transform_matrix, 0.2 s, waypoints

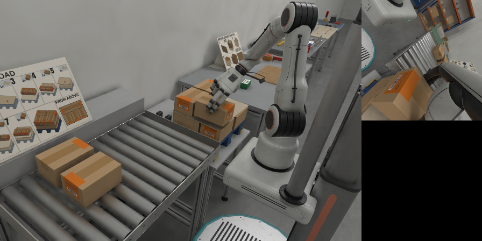R 435 -220 200, 43 -1 -90, -2 100 -2, 111, tips 22 1 177, 34 134 178, 9 134 178, -14 60 80, -31 59 72. Base. Camera -65 935 816, 45 -73 -51, -82 -56 9
matrix: -0.902 -0.016 0.432 0.435 -0.022 1.000 -0.009 -0.220 -0.432 -0.018 -0.902 0.200; gripper: 0.111; thumb: 0.022 0.001 0.177; index: 0.034 0.134 0.178; middle: 0.009 0.134 0.178; ring: -0.014 0.060 0.080; little: -0.031 0.059 0.072
base: 0.000 0.000 0.000

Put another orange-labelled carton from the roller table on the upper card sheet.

matrix: -0.901 -0.015 0.433 0.442 -0.023 1.000 -0.014 -0.221 -0.433 -0.023 -0.901 0.183; gripper: 0.096; thumb: 0.021 0.034 0.176; index: 0.034 0.117 0.179; middle: 0.009 0.117 0.177; ring: -0.014 0.060 0.079; little: -0.030 0.059 0.073
